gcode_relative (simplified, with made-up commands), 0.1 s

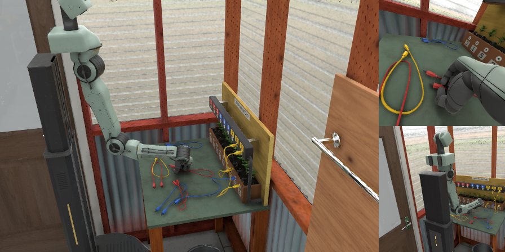R 476 9 2, -27 19 -94, 58 82 0, 1, tips 22 40 129, 24 68 131, 8 53 89, -13 49 79. Base. Camera 235 -1622 1121, 17 88 -45, 98 -20 -2

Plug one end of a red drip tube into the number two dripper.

G91 G1 X0.0 Y1.1 Z1.8 A0.0 B0.0 C0.0 S0.0
M100 (thumb) 0.0 -0.8 -1.9
M100 (index) 0.0 0.0 -1.7
